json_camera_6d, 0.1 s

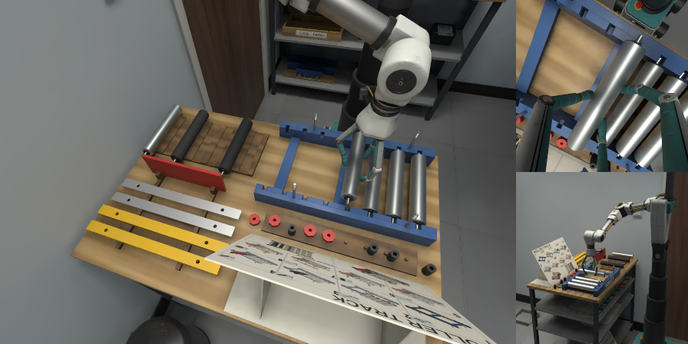R 258 -20 722, 1 55 84, 94 27 -18, 57, tips 0 -23 202, 36 21 200, -35 21 200. Base. Camera 683, -7 -57 -82
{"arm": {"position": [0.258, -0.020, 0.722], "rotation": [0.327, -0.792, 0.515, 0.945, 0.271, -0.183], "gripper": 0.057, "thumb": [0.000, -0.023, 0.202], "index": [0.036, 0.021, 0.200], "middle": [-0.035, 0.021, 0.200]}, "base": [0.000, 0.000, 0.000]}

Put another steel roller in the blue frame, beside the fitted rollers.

{"arm": {"position": [0.262, -0.012, 0.731], "rotation": [0.327, -0.792, 0.516, 0.945, 0.271, -0.183], "gripper": 0.042, "thumb": [0.000, 0.000, 0.195], "index": [0.026, 0.003, 0.197], "middle": [-0.026, 0.004, 0.197]}, "base": [0.000, 0.000, 0.000]}
